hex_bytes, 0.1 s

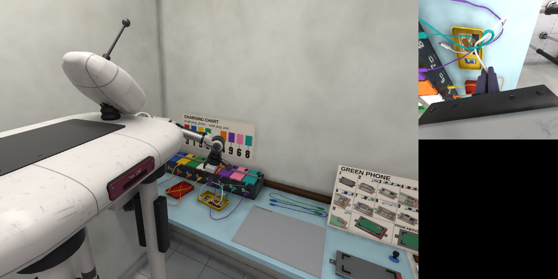R 10 593 994, -16 99 6, -33 0 -94, 2. Base. Camera 752, 1 34 94, 100 -2 0

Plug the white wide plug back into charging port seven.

8228277D481B81987FFFF800800800
